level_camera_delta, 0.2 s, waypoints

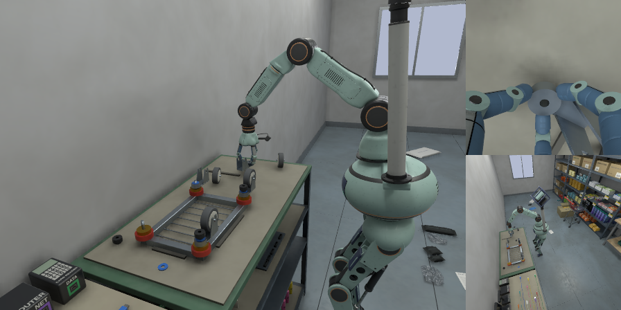R 56 547 1407, 1 100 0, -58 0 -81, 30, tips 0 -22 145, 20 13 146, -21 11 146. Base. Camera 607, -2 34 94, 100 4 0

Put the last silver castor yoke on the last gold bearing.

R490486503500533500485t500516493i478487487m522488487 B500500500
